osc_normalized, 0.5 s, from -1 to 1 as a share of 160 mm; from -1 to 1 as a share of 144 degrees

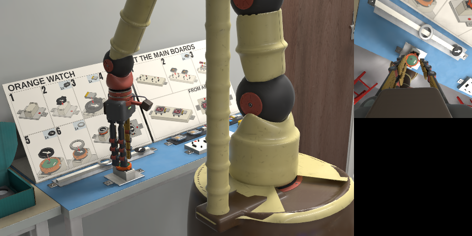R 473 114 68, 1 0 -100, 56 -83 1, 42. Camera -753 829 721, 75 -56 -36, -60 -80 -2

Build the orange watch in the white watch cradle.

[0.351, -0.419, 0.004, 0.001, 0.001, 0.019, 0.40]
